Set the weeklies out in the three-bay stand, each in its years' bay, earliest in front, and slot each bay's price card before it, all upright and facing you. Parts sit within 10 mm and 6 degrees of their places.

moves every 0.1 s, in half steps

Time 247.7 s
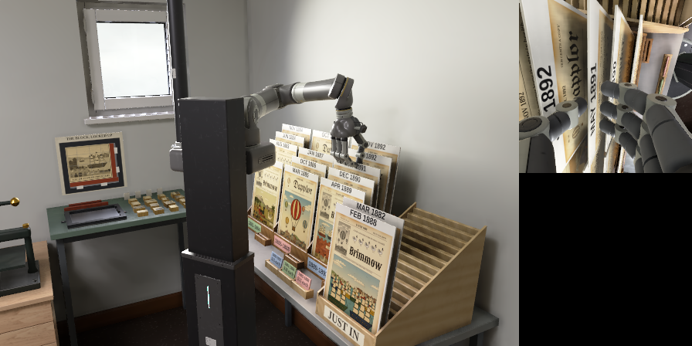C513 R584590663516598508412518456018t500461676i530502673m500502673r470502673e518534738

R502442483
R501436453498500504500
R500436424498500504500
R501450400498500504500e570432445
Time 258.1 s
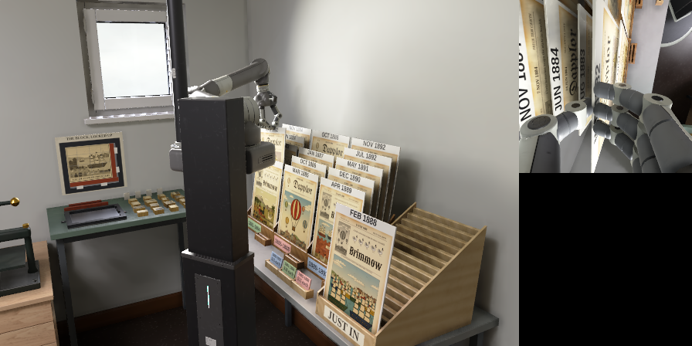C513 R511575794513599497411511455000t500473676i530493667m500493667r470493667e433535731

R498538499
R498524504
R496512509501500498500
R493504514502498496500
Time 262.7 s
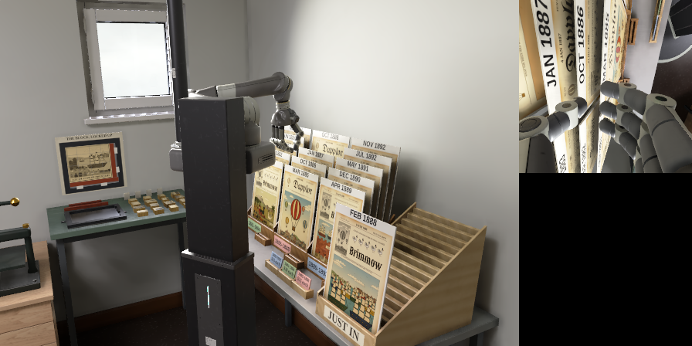C513 R530590738511599506412512455018t500461676i530502672m500502672r470502672e426538727

R546492380497502501500
R546494380496502503500
R548496381496500504500
R548498381494500504500
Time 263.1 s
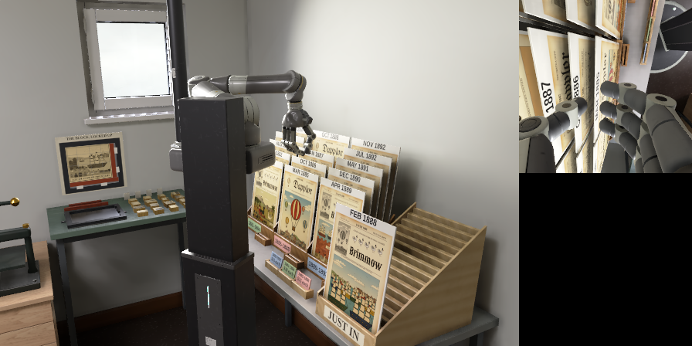C513 R542589708507600505411509455018t500461676i530502672m500502672r470502672e439524733

R548498381494500504500
R546498382496500504500
R545500379
R543502378497502501500
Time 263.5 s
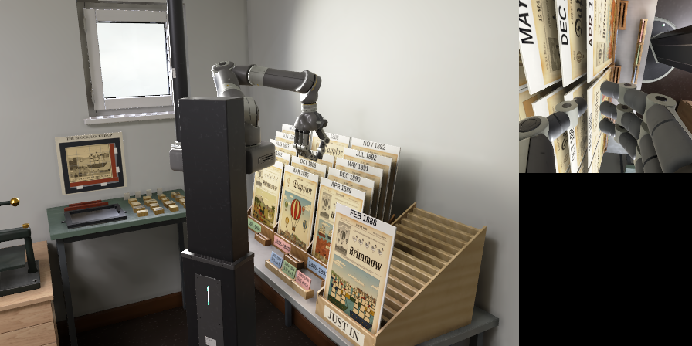C513 R551589682504600504411506455018t500461676i530502672m500502672r470502672e465511738

R540504379496502500500
R535506381
R532506382
R529508383499500497500
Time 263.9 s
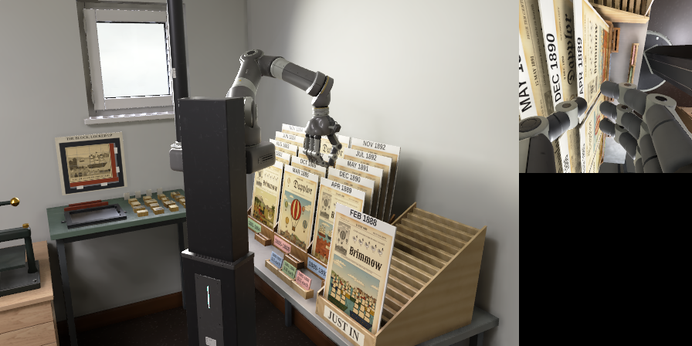C513 R558590656504600503411505455018t500461676i530502672m500502672r470502672e496500734

R529510385
R526510385497500496500
R524510389497500496500
R521512390e605468411
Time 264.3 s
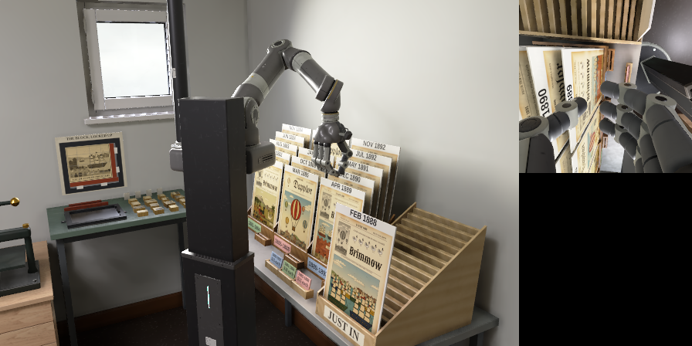C513 R563593632505600504411506455018t500461676i530502672m500502672r470502672e524492719

R521514390499500497500e592458396
R522514388e586470395
R522514388e585492402
R521516392497502496500
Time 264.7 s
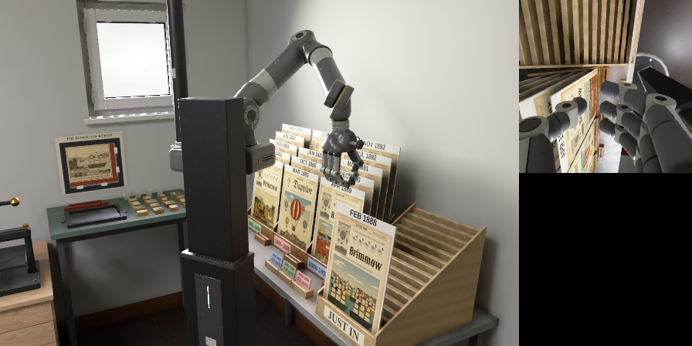C513 R568597608506600505411507455018t500461676i530502672m500502672r470502672e545486696

R521518387
R521518381
R521520381
R521522387
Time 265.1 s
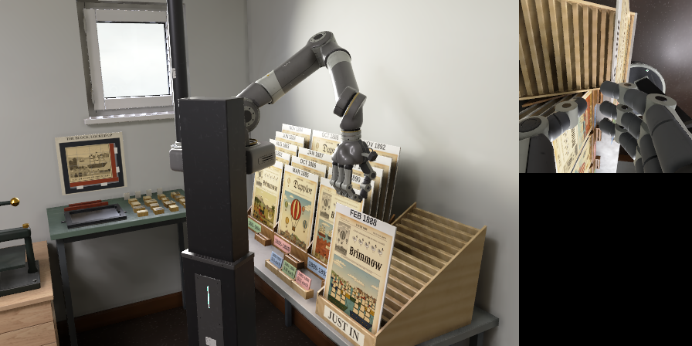C513 R572601583507600505411508455018t500461676i530502672m500502672r470502672e559489672

R515522407
R511520429
R505524458
R500534482
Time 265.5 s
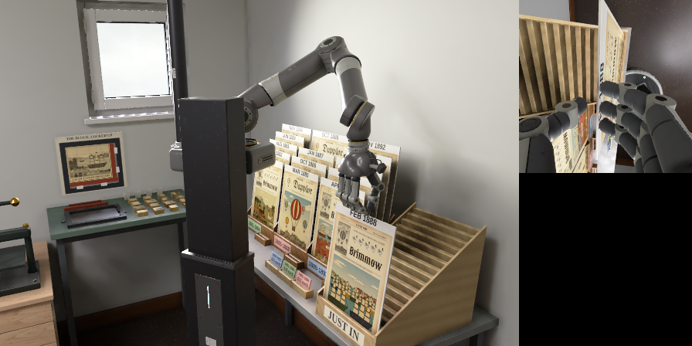C513 R574607570507600504411508456018t500461676i530502672m500502672r470502672e566494657

R499534497
R496528498
R498518499
hold
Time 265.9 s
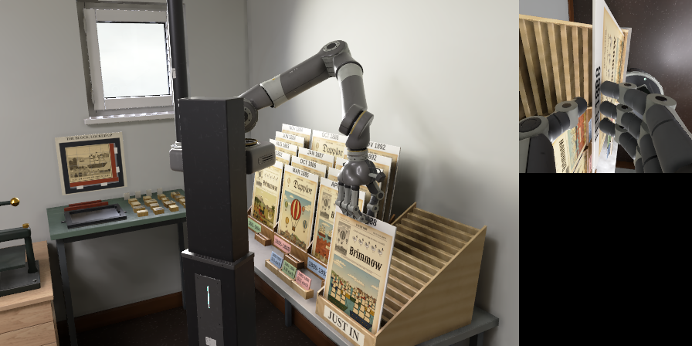C513 R574612570507600504411508456018t500461676i530502672m500502672r470502672e568498655

hold
R499500502
Re502506501
hold
